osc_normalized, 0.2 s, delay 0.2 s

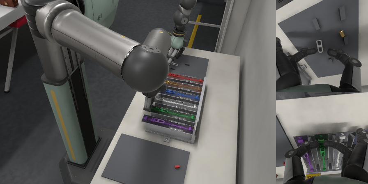R 343 -92 62, 1 4 -100, 0 100 4, 10, tips 0 -16 129, 23 91 138, 0 11 130, -23 91 138. L 362 305 30, -3 -4 -100, 42 91 -4, 26, tips 0 23 129, 23 -102 129, 0 -21 131, -23 -102 129. Base. Camera 511 -760 761, -23 70 -67, 95 31 0

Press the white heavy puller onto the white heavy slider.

[-0.004, 0.000, -0.026, 0.000, 0.000, 0.000, 1.00, 0.000, 0.000, 0.000, 0.000, 0.000, 0.000, 0.000, 0.000, 0.000, 0.000, 0.000, 0.000, -0.007, -0.002, -0.045, 0.000, 0.001, 0.033, 0.63, 0.000, -0.013, -0.001, 0.000, 0.000, 0.000, 0.000, 0.012, -0.001, 0.000, 0.000, 0.000, 0.000, 0.000, 0.000]
